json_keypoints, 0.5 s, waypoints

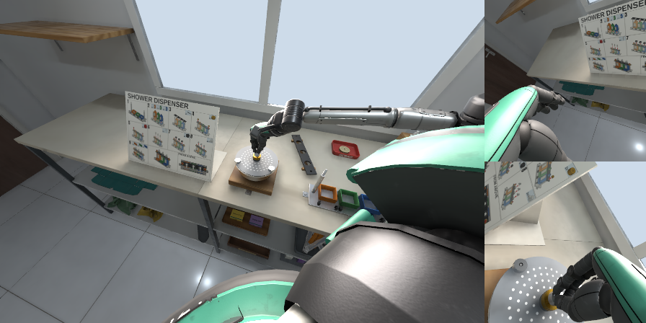R 431 -335 146, 2 0 -100, 100 -1 2, 0, tips 15 39 125, 24 51 125, 6 49 123, -10 41 65, -21 39 59. L 378 198 391, 0 0 -100, -100 0 0, 96, tips 15 12 123, 21 -106 124, 4 -106 125, -13 -107 122, -28 -104 102. Base. Head -32 45. Camera 80 -41 554, 58 -37 -72, -53 -85 2
{"right": {"points": [428.6, -334.7, 266.1, 421.2, -334.7, 145.9, 441.2, -334.9, 146.3], "thumb": [15.1, 39.2, 124.5], "index": [23.6, 50.5, 125.4], "middle": [5.8, 48.6, 123.5], "ring": [-9.8, 40.7, 65.4], "little": [-21.5, 38.8, 59.3]}, "left": {"points": [377.7, 198.4, 511.4, 320.0, 198.1, 391.2, 436.0, 198.1, 391.5], "thumb": [15.1, 12.0, 123.1], "index": [21.1, -105.7, 124.2], "middle": [4.0, -106.2, 125.3], "ring": [-12.5, -106.9, 121.6], "little": [-28.1, -104.4, 102.2]}, "base": [0.0, 0.0, 0.000], "head": [-0.557, 0.785]}

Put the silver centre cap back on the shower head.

{"right": {"points": [428.1, -336.3, 268.1, 418.3, -335.4, 148.1, 438.5, -335.5, 148.1], "thumb": [15.3, 47.0, 121.8], "index": [22.7, 46.1, 123.5], "middle": [5.8, 47.5, 123.6], "ring": [-9.8, 40.7, 63.2], "little": [-20.6, 39.8, 56.2]}, "left": {"points": [380.4, 196.2, 511.3, 322.2, 196.2, 391.3, 438.2, 196.3, 391.2]}, "base": [0.1, 0.1, 0.000]}
